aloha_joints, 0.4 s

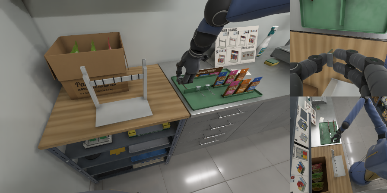R joints 128 25 -117 119 -56 9 -28, 706 3 158, 26 16 -95, -81 -51 -31, 9, tips 0 -32 177, 15 0 172, -15 -1 171. Torso joints 644. Base. Camera 134 21 554, 68 22 -70, 31 -95 0
[2.229, 0.431, -2.047, 2.082, -0.977, 0.154, -0.483, 0.06, 0.000, -0.032, 0.177, 0.015, 0.000, 0.172, -0.015, -0.001, 0.171, 0.644, 0.000, 0.000, 0.000]

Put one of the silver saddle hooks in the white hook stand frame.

[2.299, 0.339, -1.945, 2.106, -1.012, 0.255, -0.332, 0.00, 0.000, -0.027, 0.176, 0.015, -0.004, 0.170, -0.015, -0.004, 0.170, 0.644, 0.000, 0.000, 0.000]
